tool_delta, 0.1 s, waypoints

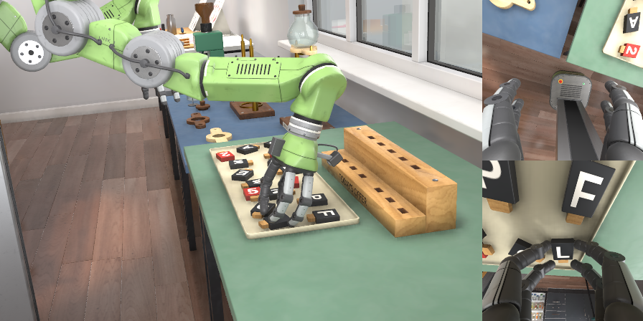R 35 434 1021, -35 93 -13, 34 0 -94, 33, tips 18 -24 147, 18 25 147, -18 21 147, -18 -20 147. L -241 313 1597, 7 100 -2, 45 -5 -89, 126, tips 18 74 147, 18 -74 147, -18 -74 147, -18 74 147. Base. Camera 460, -2 31 95, 100 8 0

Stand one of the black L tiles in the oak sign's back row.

R500500501500500501485t500506498i500492498m500494498r500505498 L500500500500500500500 B500500500
